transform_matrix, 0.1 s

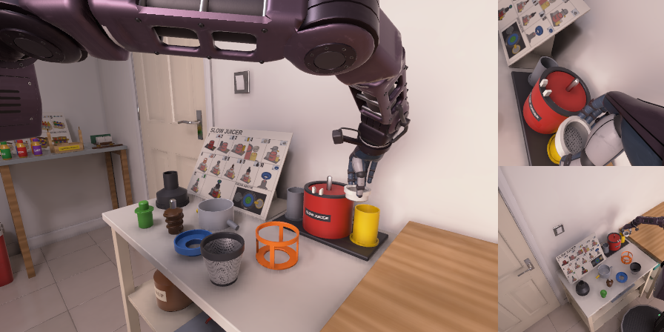R 433 -560 168, -1 1 -100, 100 6 -1, 52, tips 12 7 105, 18 71 106, 3 72 105, -10 67 102, -23 68 92. Base. Camera -184 -457 367, 94 24 -24, 24 -97 -2
matrix: -0.063 0.998 -0.006 0.433 0.998 0.063 0.009 -0.560 0.009 -0.005 -1.000 0.168; gripper: 0.052; thumb: 0.012 0.007 0.105; index: 0.018 0.071 0.106; middle: 0.003 0.072 0.105; ring: -0.010 0.067 0.102; little: -0.023 0.068 0.092
base: 0.000 0.000 0.000

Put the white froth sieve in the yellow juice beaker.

matrix: 0.094 0.996 0.001 0.460 0.996 -0.094 0.003 -0.581 0.003 0.000 -1.000 0.164; gripper: 0.037; thumb: 0.012 0.026 0.103; index: 0.018 0.060 0.104; middle: 0.004 0.065 0.104; ring: -0.010 0.065 0.102
